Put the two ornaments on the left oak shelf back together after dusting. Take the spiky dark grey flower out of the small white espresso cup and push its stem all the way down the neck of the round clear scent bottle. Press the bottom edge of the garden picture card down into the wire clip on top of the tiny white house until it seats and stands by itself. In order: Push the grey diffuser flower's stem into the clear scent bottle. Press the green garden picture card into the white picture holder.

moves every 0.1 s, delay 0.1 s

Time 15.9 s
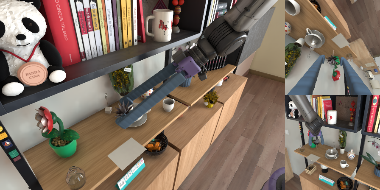C533 R477606371427568501501502400095e601448325

R466499460499497501500
R465499459
R465499460
R466499460498498502500
R466500461498497502500
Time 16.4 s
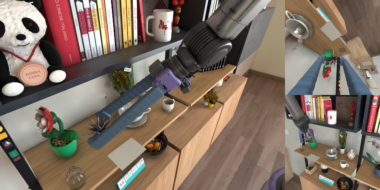C533 R458606349427568499503502400095e594448319

R467500463499497501500
R470501467
R476503471499498501500
R482503479
R488504487
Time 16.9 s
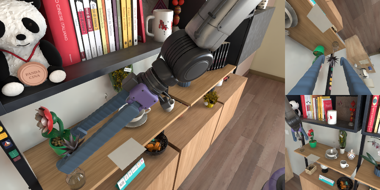C533 R443608331427568496506501400095e584450315

R494503493
R497501496
R499499498
hold
hold
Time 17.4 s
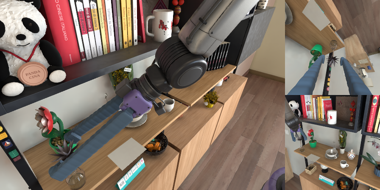C533 R440609328426567495506500400095e580451315

hold
R500500500
R500501500
R499503500
R498506501
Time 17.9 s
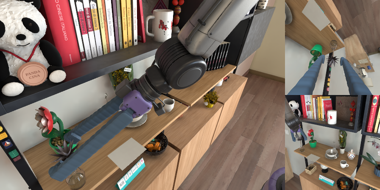C533 R440610328426567495506500400095e579451315

R498510501
R499512501
R500513500499500500500
R501514500
R500515500
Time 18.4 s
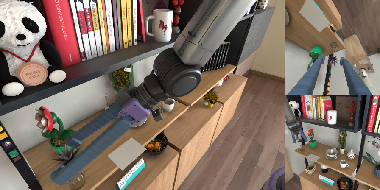C533 R439617328426567495507499400095e573454317

R500514500
R501514500
R501513500
R501512500
R501509500
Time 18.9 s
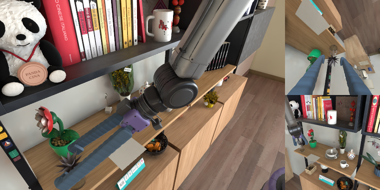C533 R439625329426567495507499400095e564457320

R501507500
R501505499499500500500
R500503499
R501502500
R501501500
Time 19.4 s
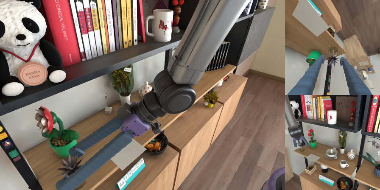C533 R439628329426567494507498400095e560459322

R501502499
hold
hold
R501500499
R501499499500500500521
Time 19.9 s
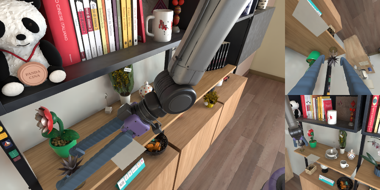C533 R439629329426567494507498400095e560460322

hold
hold
R500498500
hold
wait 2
R504496500
